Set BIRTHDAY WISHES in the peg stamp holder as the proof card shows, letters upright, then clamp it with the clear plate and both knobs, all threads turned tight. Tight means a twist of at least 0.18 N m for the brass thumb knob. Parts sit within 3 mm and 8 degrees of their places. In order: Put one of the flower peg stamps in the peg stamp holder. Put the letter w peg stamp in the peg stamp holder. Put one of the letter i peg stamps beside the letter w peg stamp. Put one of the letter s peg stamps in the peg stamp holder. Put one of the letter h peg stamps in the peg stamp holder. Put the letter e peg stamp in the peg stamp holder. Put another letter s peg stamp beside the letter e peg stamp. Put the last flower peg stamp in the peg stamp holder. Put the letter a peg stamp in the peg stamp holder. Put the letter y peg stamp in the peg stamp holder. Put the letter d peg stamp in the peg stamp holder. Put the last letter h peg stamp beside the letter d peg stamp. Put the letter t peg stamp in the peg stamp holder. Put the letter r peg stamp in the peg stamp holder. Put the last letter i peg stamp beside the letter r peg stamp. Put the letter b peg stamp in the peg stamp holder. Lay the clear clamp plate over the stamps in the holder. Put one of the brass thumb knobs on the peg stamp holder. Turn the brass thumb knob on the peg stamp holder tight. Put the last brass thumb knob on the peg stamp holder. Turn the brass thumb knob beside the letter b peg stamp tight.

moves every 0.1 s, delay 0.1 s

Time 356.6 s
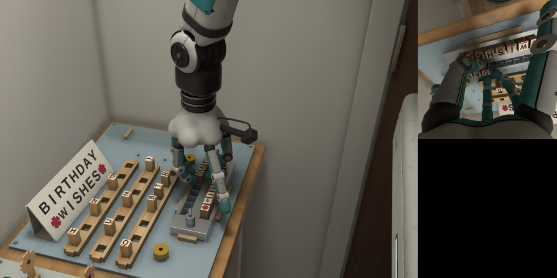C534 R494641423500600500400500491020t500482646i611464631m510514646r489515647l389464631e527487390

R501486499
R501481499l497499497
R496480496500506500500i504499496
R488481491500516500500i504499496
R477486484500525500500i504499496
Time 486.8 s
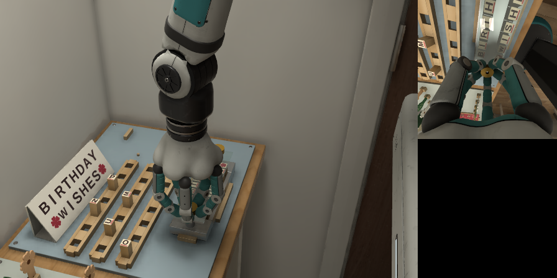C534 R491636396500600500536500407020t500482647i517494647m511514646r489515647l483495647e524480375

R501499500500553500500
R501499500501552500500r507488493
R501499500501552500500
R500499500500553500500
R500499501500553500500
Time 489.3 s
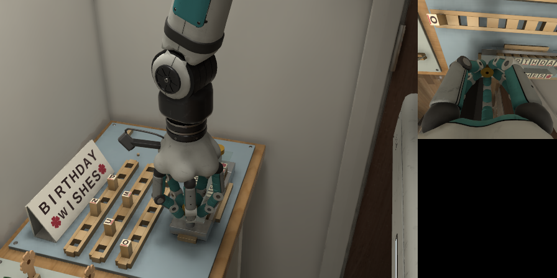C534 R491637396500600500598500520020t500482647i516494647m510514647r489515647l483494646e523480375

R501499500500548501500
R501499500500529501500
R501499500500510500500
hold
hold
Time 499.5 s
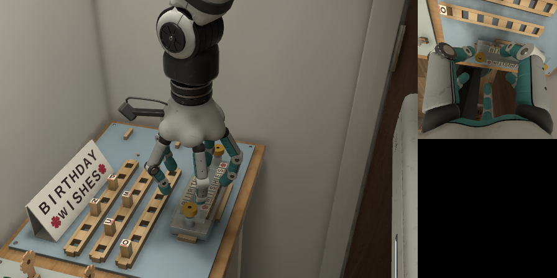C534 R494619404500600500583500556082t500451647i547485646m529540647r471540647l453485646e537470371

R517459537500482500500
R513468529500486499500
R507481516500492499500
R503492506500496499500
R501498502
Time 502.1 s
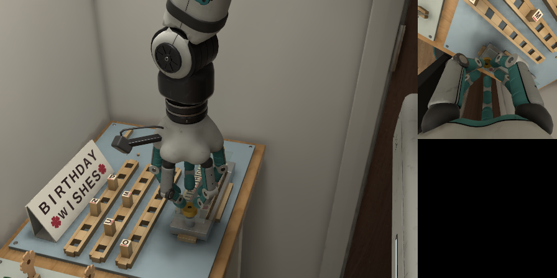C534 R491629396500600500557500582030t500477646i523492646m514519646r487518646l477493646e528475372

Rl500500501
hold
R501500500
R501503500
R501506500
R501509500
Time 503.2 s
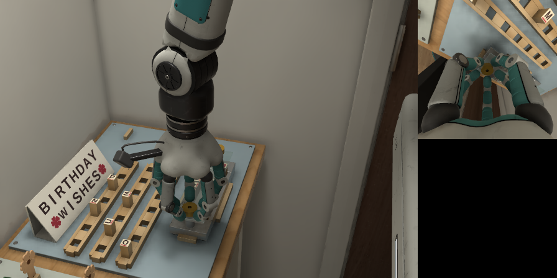C534 R491636396500600500557500582031t500476647i523493647m514519646r486519646l477493647e524479374

hold
hold
hold
Rt500504500i496501500m499498500r502498500l504501500
Rt500505500i495501500m498497500r502496500l505502500
Rt500505500i495502500r503496500l505502500
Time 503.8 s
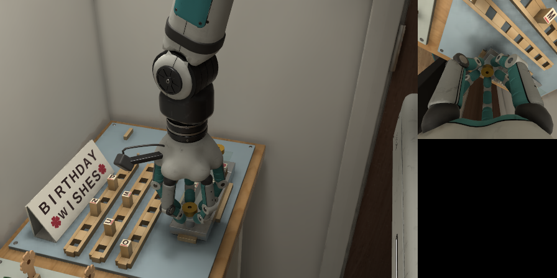C534 R491637396500600500557500582027t500479647i521493647m513518646r487518646l480493647e524480375

Rt500505500i495502500m497497500r503496500l505502500
Rt500505500i495502500m497497500r503496500l501500499
Rt500500499i499500499m497497500r500499500
Rt500504498i493502497m497496498r503495497l507502497
Rt500510494i486504492m493490493r508489492l516505492
Rt500512494i484505491m492488491r510487491l518506491
Rm492489492l516506491
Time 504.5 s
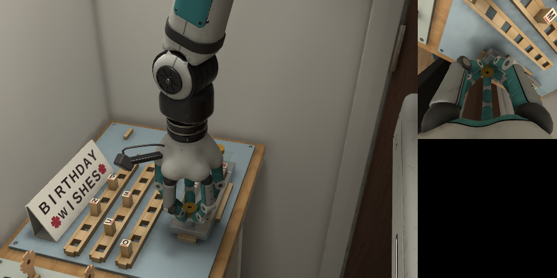C534 R491637396500600500557500582020t500483646i517495647m511514646r490514646l483494647e524480375

R501499500500512500500r509488492
R501499500500533500500
R501499501500539500500l515504491
R501499501500523500500t500512494i484507490m486490491r506484491l517502491
Rt500514492i483511488m483489489r505481489l519499490
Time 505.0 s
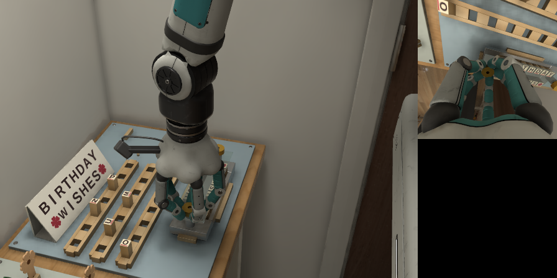C534 R491637396500600500585500553020t500482647i515491646m514512646r494517646l483499646e523480375

Rt500515491i482513488m482488488r505479488l521498489
Ri483513488m482489488l522497488
R501499500500505500500i484514488r504478488
R501499500500514500500m482489489l522497488
R501499500500517500500i484515488l522496488
Ri485516488m482490489r503477488l523495488
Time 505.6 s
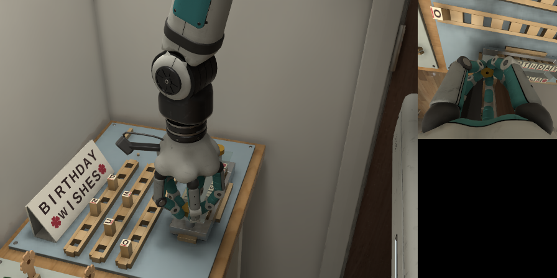C534 R491637396500600500591500542019t500483646i514491646m513512645r494516646l483498646e523480375

R501499500500504500500i485518488r501476488l523494488
hold
Ri486519488m481491489r500475487l523493488
R501499500500505501500
R501499500500513501500i486520488r499474487l524493488
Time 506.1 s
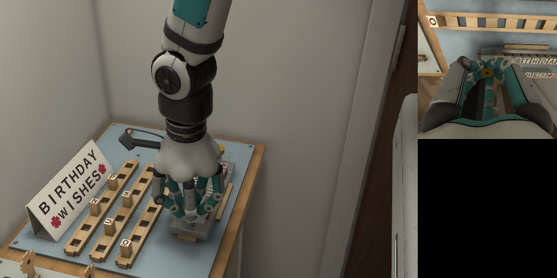C534 R491637396500600500593500536019t500483646i514491646m512513645r494516646l483497646e523480375

R501499500500516500500
hold
hold
hold
Rt500508496i491511494m492494495r500485494l513500494
Rt500501500i499501500m499499500r500499500l501500500
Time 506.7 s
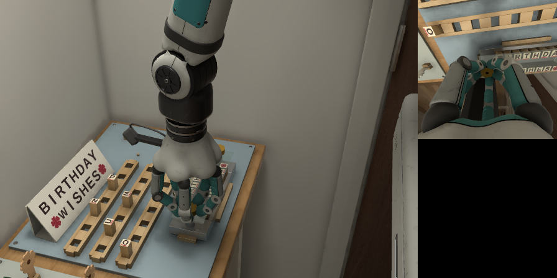C534 R491637396500600500597500523019t500482646i515492646m511514645r493517646l483495647e523480375

Rt500499500i501500500m500501500r499500500l499500500
Rm500501500r499500500
Rt500499499i501501499r499500499l500499499
Ri501501499m500501499r498500499l500499499
Rt500496499i504500499m502504499r496503499l496498499
Rt500491500i511500500m505509500r491506500l491496499
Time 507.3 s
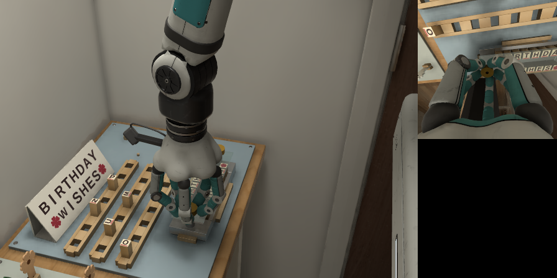C534 R491637396500600500598500522025t500480646i517490646m512516645r492519645l480495647e523480375

Rt500489501i514499501m507511501r490508501l489495500
Rt500488501i514498501m508511502r490508501l488496501
Rt500489500i512497501m508511501r492508501l489496501
Rt500488499i511497500m507510500r492509500l489497500
Rt500489500i511497500m507510500r493509500l489496500
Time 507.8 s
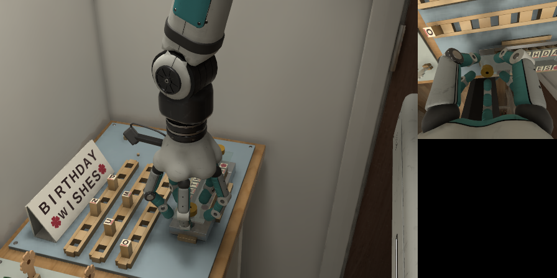C534 R491637396500600500598500521059t500462646i535488647m523531646r479530646l465489647e523480375

Rt500489500i512497500m507510500r493510500l489496500
Rm505507500r495507500
Rm502503500
Rr498502500
hold
hold
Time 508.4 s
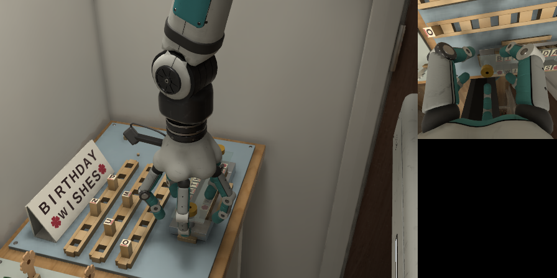C534 R491637396500600500598500521082t500451646i546485647m529539646r471540646l454485647e523480375

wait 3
R501496500
R501489500
R503479503500499500500
R505468510500496500500
R509459520500491500500
R514454531500485500500
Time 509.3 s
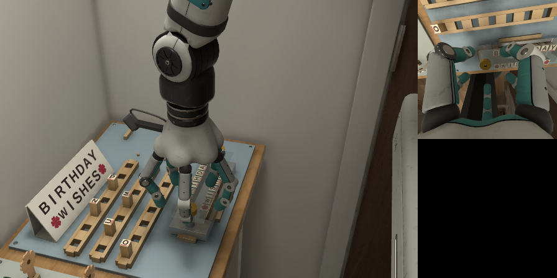C534 R492626399500600500597500526082t500451646i546485647m529539646r471540646l454485647e533472372

R517455537500482500500
R516459537500482500500
R513468529500486499500
R508481516500492499500
R503492506500496500500
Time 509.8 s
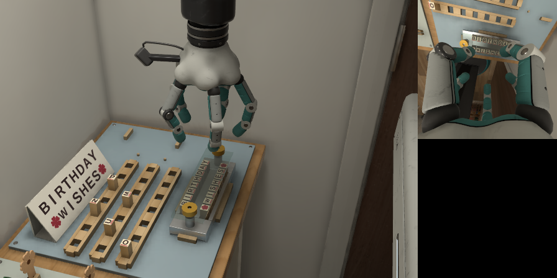C534 R499606415500600500586500552082t500451646i547485646m529539646r471540646l454485647e546465370

R501498502
R501500501
hold
hold
hold
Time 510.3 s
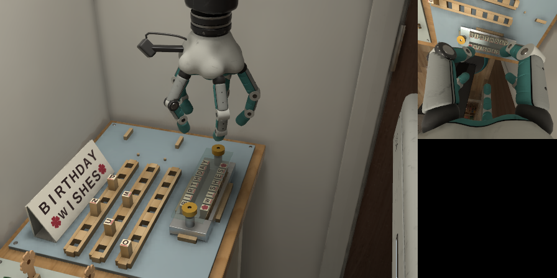C534 R499605416500600500584500553082t500451646i547485646m529539646r471540646l454485647e547465370

hold
hold
hold
hold
hold
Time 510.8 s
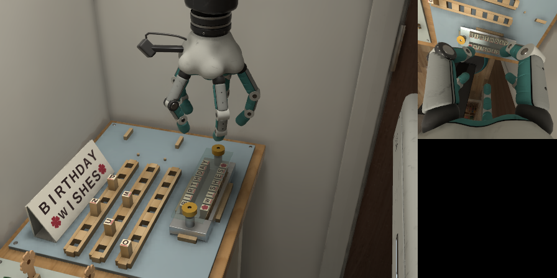C534 R499605416500600500585500553082t500451646i547485646m529539646r471540646l454485647e547465370

hold
hold
hold
hold
hold
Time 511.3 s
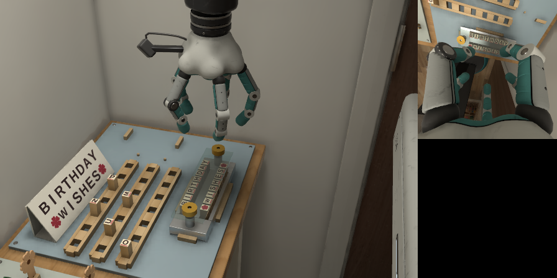C534 R499605416500600500585500553082t500451646i547485647m529539646r471540646l454485647e547465370

done
